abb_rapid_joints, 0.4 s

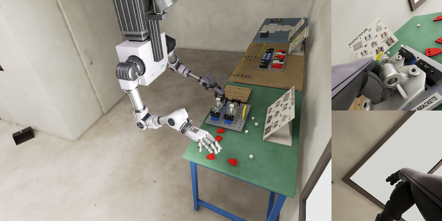R joints 0 0 120 -14 -52 5, 535 -313 405, 51 -19 -84, 85 -7 53, 96, tips 15 -12 123, 26 105 124, 5 106 125, -16 106 122, -40 102 103. L joints -23 38 92 35 -31 1, 345 494 127, 0 3 -100, -100 2 0, 12, tips 15 -33 124, 22 -60 125, 5 -59 125, -12 -43 56, -28 -40 51. Torso joints 767. Base. Camera 757 -930 1152, -47 65 -60, 86 49 -13
T_ROB_R: MoveAbsJ [0.0,0.0,120.1,-14.2,-52.0,5.4], vmax, fine, tool0;
T_ROB_R: g_MoveTo 96.0;
T_ROB_R: Set_thumb [15.0,-12.1,123.1];
T_ROB_R: Set_index [25.9,105.4,124.4];
T_ROB_R: Set_middle [5.0,106.3,125.3];
T_ROB_R: Set_ring [-16.1,106.2,121.7];
T_ROB_R: Set_little [-39.7,102.0,103.2];
T_ROB_L: MoveAbsJ [-23.4,37.7,92.2,34.6,-31.5,1.3], vmax, fine, tool0;
T_ROB_L: g_MoveTo 11.7;
T_ROB_L: Set_thumb [15.3,-33.1,123.9];
T_ROB_L: Set_index [21.6,-60.2,124.9];
T_ROB_L: Set_middle [5.0,-59.4,125.3];
T_ROB_L: Set_ring [-11.8,-43.2,56.1];
T_ROB_L: Set_little [-27.8,-40.5,50.6];
Set_torso [767.4];
Set_base [0.0,0.0,0.0];

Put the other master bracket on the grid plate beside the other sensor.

T_ROB_R: MoveAbsJ [0.1,-0.2,120.0,-14.3,-51.9,5.3], vmax, fine, tool0;
T_ROB_L: MoveAbsJ [-21.0,34.8,88.2,34.4,-30.3,-4.1], vmax, fine, tool0;
T_ROB_L: g_MoveTo 0.0;
T_ROB_L: Set_thumb [19.8,-70.0,105.1];
T_ROB_L: Set_index [19.6,-40.3,115.9];
T_ROB_L: Set_middle [5.0,-41.3,116.2];
T_ROB_L: Set_ring [-11.7,-42.8,56.1];
T_ROB_L: Set_little [-27.6,-40.5,50.5];
Set_base [0.2,0.0,0.0];
